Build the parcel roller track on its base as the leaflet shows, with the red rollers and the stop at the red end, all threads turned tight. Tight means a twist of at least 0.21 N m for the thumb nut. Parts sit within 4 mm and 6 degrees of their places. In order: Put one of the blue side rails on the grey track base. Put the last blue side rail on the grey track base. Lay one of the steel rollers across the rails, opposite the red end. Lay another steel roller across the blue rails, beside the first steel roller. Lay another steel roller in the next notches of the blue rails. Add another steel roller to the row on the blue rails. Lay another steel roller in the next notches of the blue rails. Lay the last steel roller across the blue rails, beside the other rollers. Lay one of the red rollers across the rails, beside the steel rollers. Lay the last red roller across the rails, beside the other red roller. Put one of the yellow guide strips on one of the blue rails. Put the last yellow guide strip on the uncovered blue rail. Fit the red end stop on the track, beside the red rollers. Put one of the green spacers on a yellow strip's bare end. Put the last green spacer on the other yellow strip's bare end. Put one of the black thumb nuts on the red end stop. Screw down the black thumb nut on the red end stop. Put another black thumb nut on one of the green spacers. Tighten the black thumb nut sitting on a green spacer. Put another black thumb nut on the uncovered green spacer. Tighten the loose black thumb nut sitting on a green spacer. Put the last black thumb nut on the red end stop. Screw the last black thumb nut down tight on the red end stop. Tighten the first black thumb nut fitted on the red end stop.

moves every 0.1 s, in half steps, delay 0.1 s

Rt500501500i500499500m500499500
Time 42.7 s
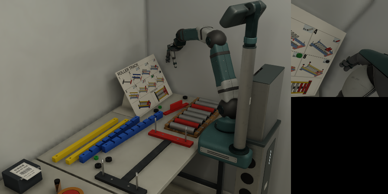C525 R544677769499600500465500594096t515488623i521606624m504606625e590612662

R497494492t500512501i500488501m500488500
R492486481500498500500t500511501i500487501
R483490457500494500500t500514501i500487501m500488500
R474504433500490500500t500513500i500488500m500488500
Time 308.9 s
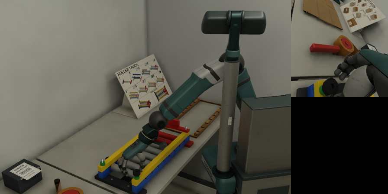C525 R487711532501600500403501475043t512515624i523574625m506574625e584608562

R535500523502500501500
R504498571510500502500t500501500
R476500570511500501500
R457502535m499495499
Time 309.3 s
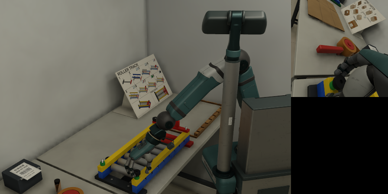C525 R492710535499600500403499475044t515519624i524577626m507579626e589606563

R465500481498500499500
R495500431490500498500m500499500
R528500431489500499500
R546500469494500499500t504504500
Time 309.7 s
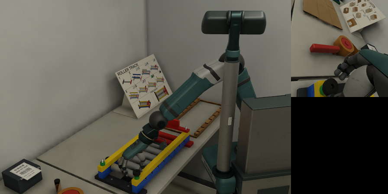C525 R487711532501600500403500475043t512516624i524574625m506574625e585608562

R535502523502500501500
R503498572510500502500
R475500572513500502500
R457502535
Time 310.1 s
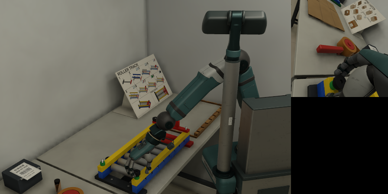C525 R492710535499600501403499475043t515519624i524577626m507578626e589606563

R466500479498502499500
R496500429490500498500
R528500431490500498500
R545500470494500499500
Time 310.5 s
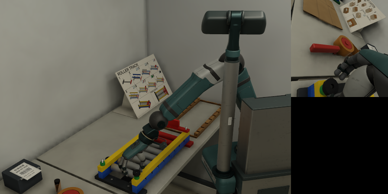C525 R487711532500600500403500475043t512516624i524574625m506574625e584608562

R535502523502500501500
R504498571509500504500
R474500569510500502500
R457502535m499495499
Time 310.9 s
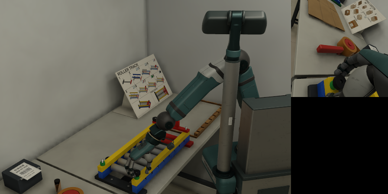C525 R492711535499600501403499475043t515519624i524577626m507578626e589606563

R465500481498500499500m500499499
R495500431490500498500
R528500431488500497500m500501500
R546500469
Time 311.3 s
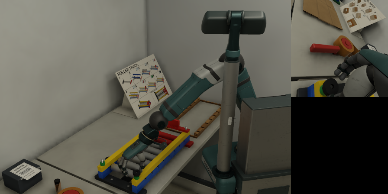C525 R487711532500600500403500475043t512515624i524574625m506574625e584608562

R535500523502500501500
R503498572510500502500
R475500572512500503500
R457502535m500495499
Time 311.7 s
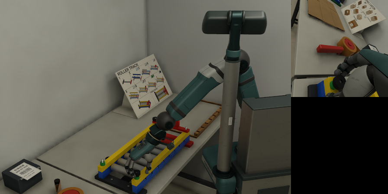C525 R492711535499600501403499475044t515519624i524577626m507578626e589607563

R466500479498500499500m500498500
R496500429491500496500m500499500
R526500431488500497500
R545500470
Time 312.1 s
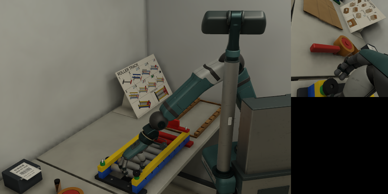C525 R487711532500600500403500475043t512516624i524574625m506574625e584608562

R535500523502500501500
R504498571510500502500
R476502570510500502500
R457502535506502501500
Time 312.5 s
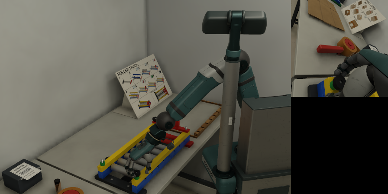C525 R492711535499600501403499475043t515519624i524577626m507578626e589607563

R465500481498500499500
R495500431490500498500
R527500433488500497500
R546500469
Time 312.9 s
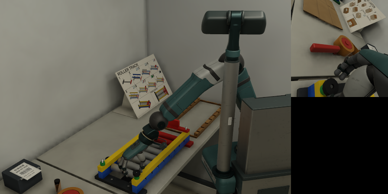C525 R487711532500600500403500475044t512515624i524574625m506574625e584608562

R535500523502500501500
R504498571510500502500
R476500570512500503500
R457502535
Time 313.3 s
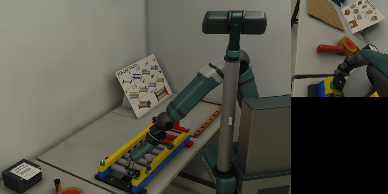C525 R492711535499600500403499475043t515519624i524577626m507578626e589607563

R465500481498500499500
R495500431491500496500
R528500431488500497500
R546500469
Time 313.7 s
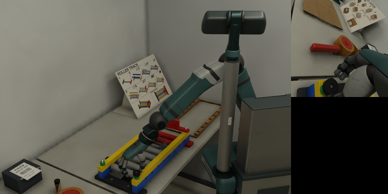C525 R487711532500600500403500475044t512516624i524574625m506574625e584608562

R535500523502500501500
R504498571510500502500
R474502569510500502500
R457502535506502501500
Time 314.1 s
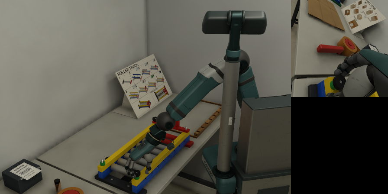C525 R492711535499600501403499475044t515519624i524577626m507578626e589607563

R469500496500500500500
R504500469496500498500
R523500469494500499500
R516500485
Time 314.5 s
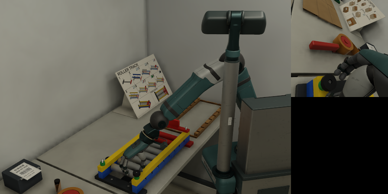C525 R488711536500600501403500475040t515519624i524574625m506574625e585608562

hold
hold
hold
hold
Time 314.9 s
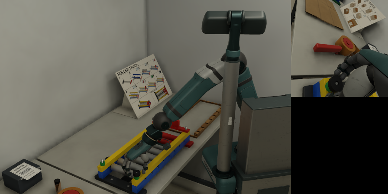C525 R490711534500600500403500476040t515519624i524574625m506574625e586607562

R494498475496500498500
R493496455495500497500
R516498470496500498500
R538500505
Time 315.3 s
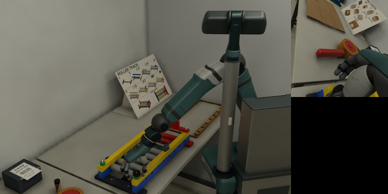C525 R489711528501600497403500475040t515519624i524574625m506574625e585608561

R522498552505500503500
R489500579512500503500
R463502555
R455500510
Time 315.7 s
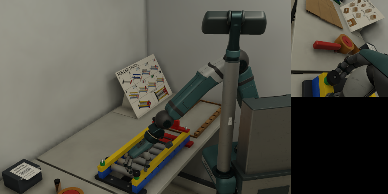C525 R491711538499600502403500475042t515519624i524577626m506575625e589607563

R479500455495500497500
R512500424488500497500
R540500448
R545502495497500501500
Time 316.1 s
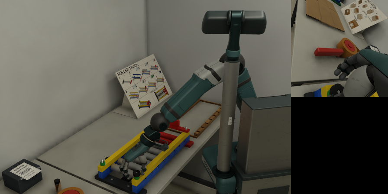C525 R489711529501600498403500475041t514518624i524574625m506574625e585608561

R521500550505500503500
R489498579512500503500
R463500555
R455500510
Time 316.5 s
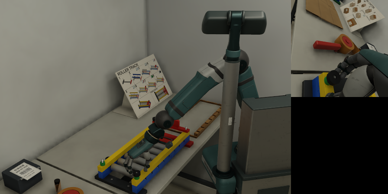C525 R491711538499600502403500475042t515519624i524577626m506575625e589607563

R479502455495500497500
R512500424488500497500
R539498450
R545500495
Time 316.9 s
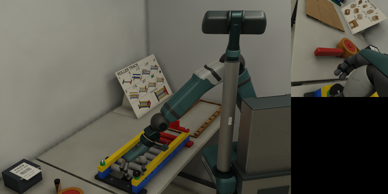C525 R489711529501600498403500475041t514518624i524574625m506574625e584608561

R522500548505500503500
R487500578512500503500
R463502555
R457502511
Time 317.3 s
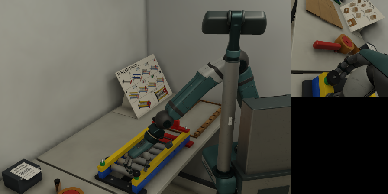C525 R491711538499600502403500475042t515519624i524577626m506575625e589607563

R479500455495500497500
R512500424488500497500
R540498448
R545500495
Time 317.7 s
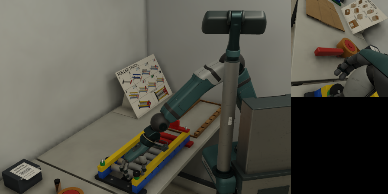C525 R489711529501600498403500475041t514518624i524574625m506574625e584608561

R521500550505500503500
R487500578512500503500
R463502555
R457500511
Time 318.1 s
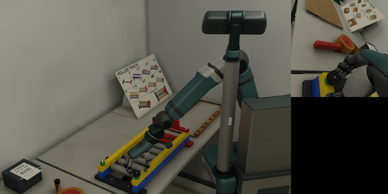C525 R491711538499600502403500475042t515519624i524577626m506575625e588607563

R479500455495500497500
R512500424488500497500
R537500449
R545500495
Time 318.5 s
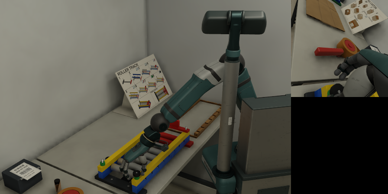C525 R489711529501600498403500475041t514518624i524574625m506574625e584608561

R522500548505500503500
R489498579512500503500
R463502555
R456502513
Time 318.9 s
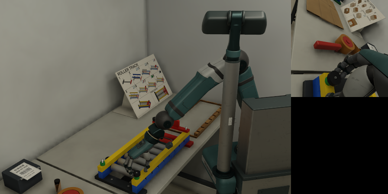C525 R491711538499600502403500475042t515519624i524577626m507575626e589607563

R478500457494500499500
R512498424487500498500
R539498450
R545500495
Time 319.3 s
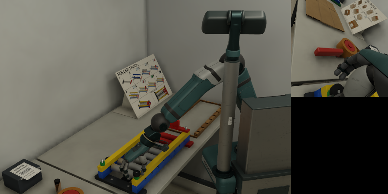C525 R489711529500600498403500475041t514518624i524574625m506574625e584608561

R521500550506500501500
R489500579513500502500
R463502555
R456500513
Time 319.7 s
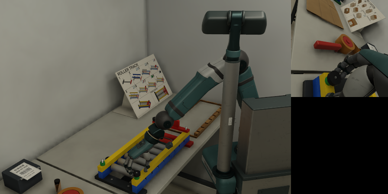C525 R491712538499600503403500475042t515519624i524577626m507575626e588607563

R479500455494500499500
R512500424487500498500
R537498449
R545500495
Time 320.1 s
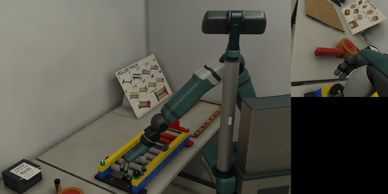C525 R489711529500600498403500475041t514518624i524574625m506574625e584608561

R521500550506502501500
R488500581513500502500
R464502558
R457500515
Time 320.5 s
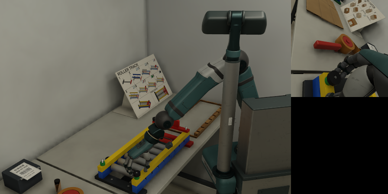C525 R491712538499600503403500475042t515519624i524577626m507575625e588607563

R485500480498500499500
R518500466496498500500
R523498475501490503500
R510500489511480505500
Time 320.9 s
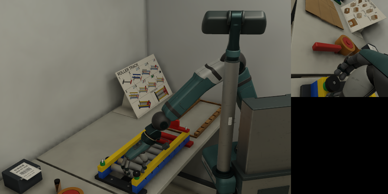C525 R489711534499600502404500474040t515519624i524574625m506574625e586608562

R503502495515476505500
R504500497517474506500
R504500497516474508500
R502500496516476508500
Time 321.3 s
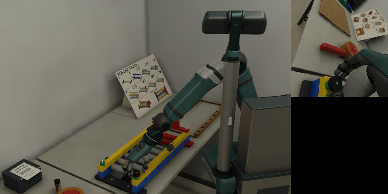C525 R490712534493599513410500456040t515519624i524574625m506574625e587607562

R502500496515476509500
R504500497515478509500
R503500499508486506500
hold
